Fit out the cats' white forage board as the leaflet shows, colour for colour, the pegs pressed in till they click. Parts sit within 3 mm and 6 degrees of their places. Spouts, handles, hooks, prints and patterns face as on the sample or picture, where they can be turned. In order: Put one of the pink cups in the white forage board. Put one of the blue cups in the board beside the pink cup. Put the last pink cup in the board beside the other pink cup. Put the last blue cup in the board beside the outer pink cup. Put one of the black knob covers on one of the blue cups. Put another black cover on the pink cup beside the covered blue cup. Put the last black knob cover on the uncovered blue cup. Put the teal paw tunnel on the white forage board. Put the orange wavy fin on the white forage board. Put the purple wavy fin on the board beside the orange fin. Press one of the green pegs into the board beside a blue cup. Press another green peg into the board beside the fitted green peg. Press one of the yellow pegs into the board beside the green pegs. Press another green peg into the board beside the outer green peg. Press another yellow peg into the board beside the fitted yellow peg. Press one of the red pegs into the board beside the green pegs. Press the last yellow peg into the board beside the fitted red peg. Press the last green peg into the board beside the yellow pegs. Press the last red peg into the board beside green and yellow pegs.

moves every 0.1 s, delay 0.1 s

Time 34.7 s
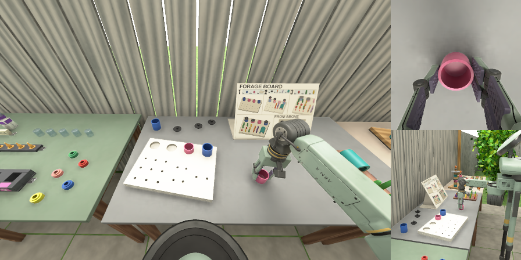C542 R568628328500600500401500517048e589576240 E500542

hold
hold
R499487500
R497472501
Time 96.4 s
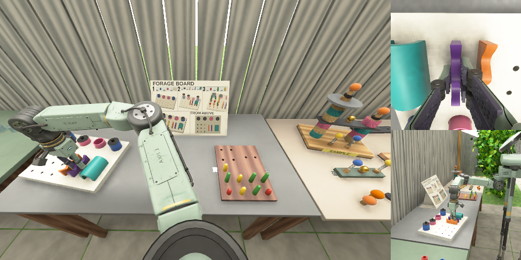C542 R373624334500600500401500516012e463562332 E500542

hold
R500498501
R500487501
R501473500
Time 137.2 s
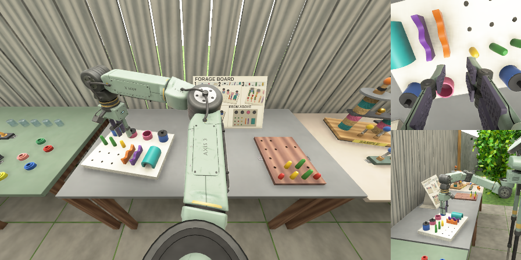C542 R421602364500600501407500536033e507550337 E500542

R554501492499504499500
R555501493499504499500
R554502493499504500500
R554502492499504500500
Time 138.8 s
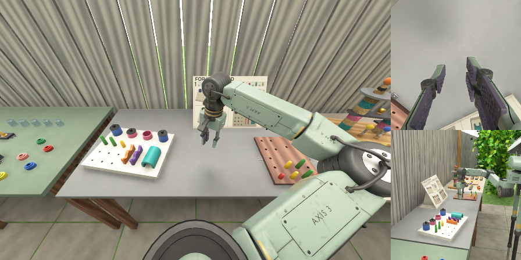C542 R516603351499600500418499557033e579558288 E500542

R553501493500504499500e511493461
R554501492500504499500e507487462
R554500493500504500500e506494466
R554501493500504500500
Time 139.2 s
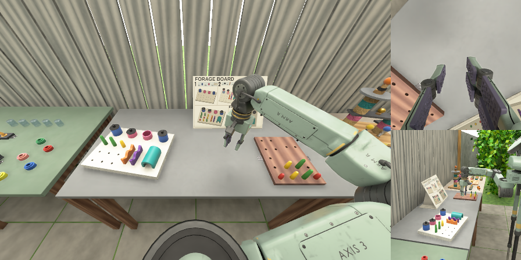C542 R540604348500600500421500562033e585556271 E500542

R553501493500504499500
R554500492500504499500
R553500492500504500500
R554501493500504499500
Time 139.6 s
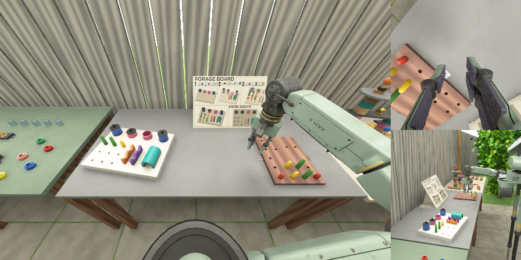C542 R564604345499600500425499566033e587558259 E500542

R554501493500504499500
R553501493500504499500
R553501493500504499500
R552502493500504499500
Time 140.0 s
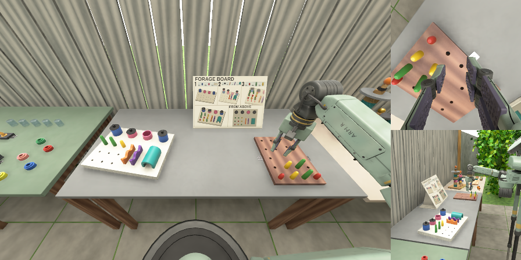C542 R588604342499600500430499571033e588560254 E500542

R549504493500503499500
R541509495500503499500
R529513497
R515512499500501499500
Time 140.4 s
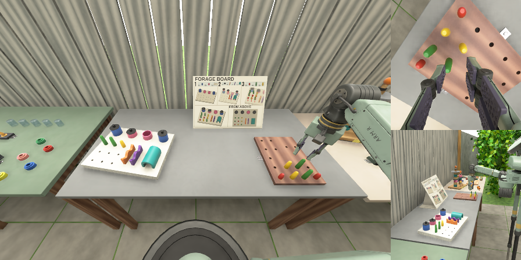C542 R609606340499600500433500575033e588562253 E500542

R505506500500501499500
hold
hold
R500500500
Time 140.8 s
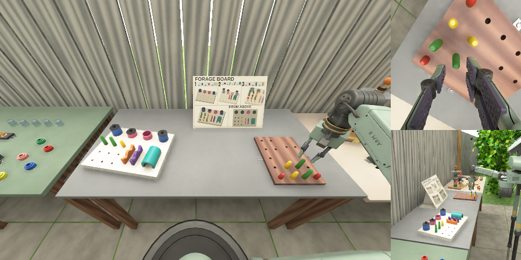C542 R613609339500600500434500575033e588563254 E500542

R500508500
R500521501
R500530501
R500532500
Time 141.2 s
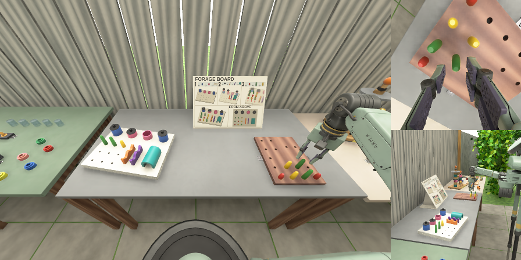C542 R613614339500600500434500575033e589565253 E500542

R499527499
R500519500
R500510500500500500467
R500505500
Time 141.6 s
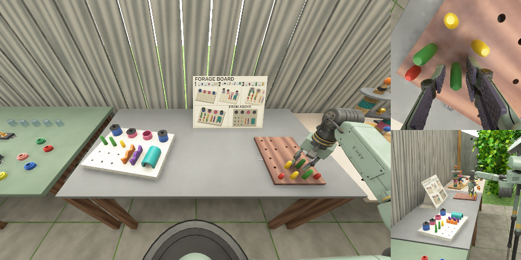C542 R613625339500600500434500576033e589571252 E500542

R500502500
hold
hold
hold
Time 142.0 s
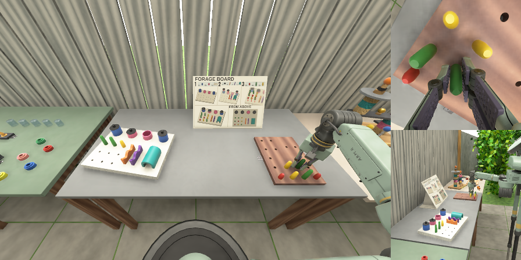C542 R613627339500600500434500576016e589572252 E500542

hold
hold
R500486500
R499471501
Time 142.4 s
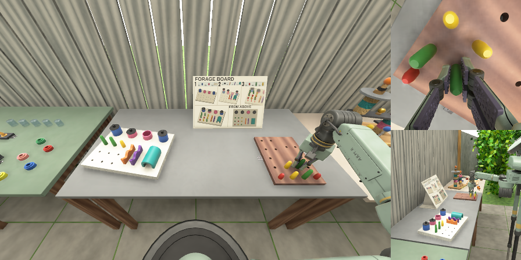C542 R613627339500600500434500576015e589572252 E500542

R494458501
R486455501500499500500
R471460502
R457473504500499501500
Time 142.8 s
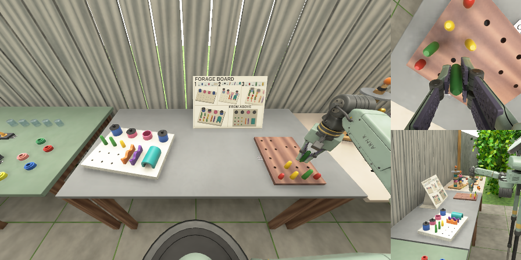C542 R610611340501600500434500575015e588564253 E500542

R448486504499499501500
R445494505499499501500
R444498505500499501500
R445499505500499501500
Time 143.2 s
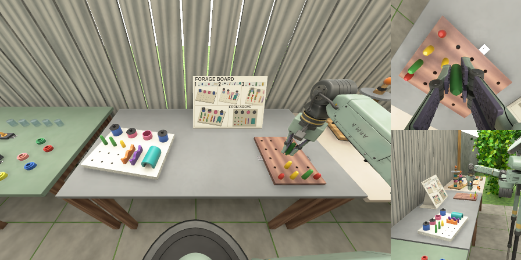C542 R589603341501600500433501574015e587559252 E500542

R444499505500499501500
R445498505500499501500
R445498505500498501500
R445499505
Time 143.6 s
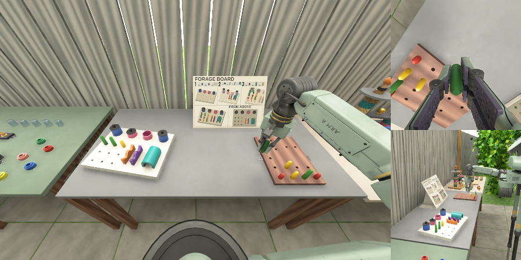C542 R564602343501600500432500573015e587556257 E500542

R445499505
R444498506500499501500
R445498505
R444498505500499501500
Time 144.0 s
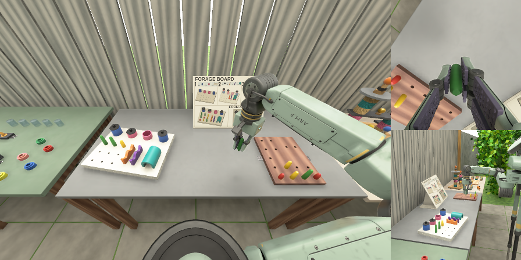C542 R540601345500600500430500572015e584553267 E500542

R446498505500499500500
R445498505500498500500
R445498505e481486536
R446498505e478486536
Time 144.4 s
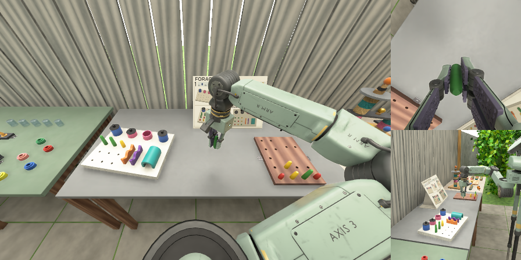C542 R516600347501600500429501570015e578548283 E500542

R445498505500499501500e477492538
R445498505e475506544
R445498505500499501500e471506544
R445498505e467498539
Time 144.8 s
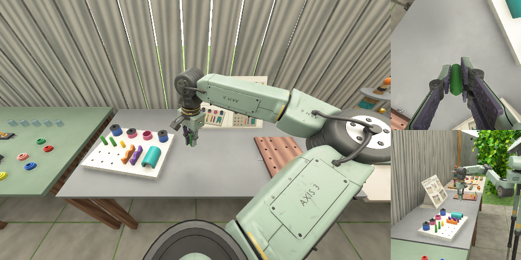C542 R491599348501600500428501569015e567545301 E500542

R446498505501498500500e463492534
R446498505e462502535
R446497505500499501500e459511537
R445498505500499501500
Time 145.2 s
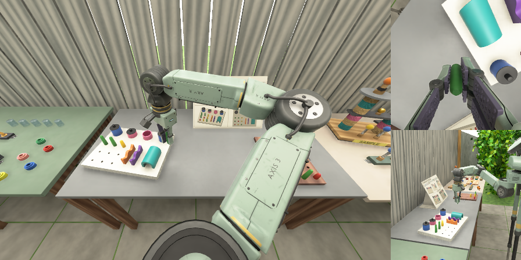C542 R467598350501600500427501568015e550544317 E500542

R445499505
R445498505501499501500
R445498505501498501500
R446498505
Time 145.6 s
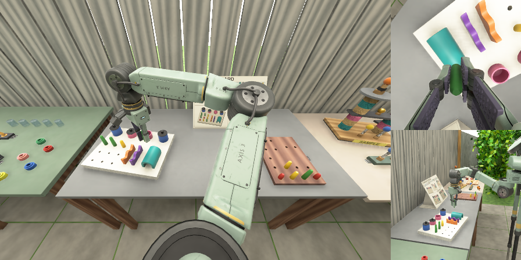C542 R443598352500600499426501567015e529545330 E500542

R446498505
R445497505501499500500
R445498505
R446498505501499501500
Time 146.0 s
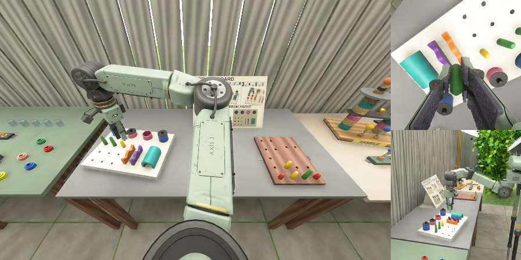C542 R418597354501600499425501566015e505545335 E500542

R445499506500498501500
R446501506
R448511505501499501500
R455523505
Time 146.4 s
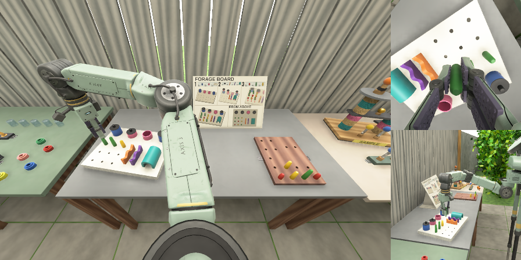C542 R394596355501600499423502564015e480547334 E500542

R472536504501499501500
R488544503
R497541502
R501529502
